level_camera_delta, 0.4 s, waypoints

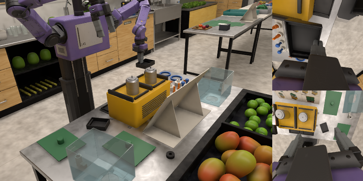R -143 207 1022, 23 97 -9, -38 0 -93, 94. L 10 496 1430, 2 100 1, -79 1 62, 2. Base. Camera 718, -2 45 89, 100 4 0

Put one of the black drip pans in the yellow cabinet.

R500500500500500500500 L412494435499501502499
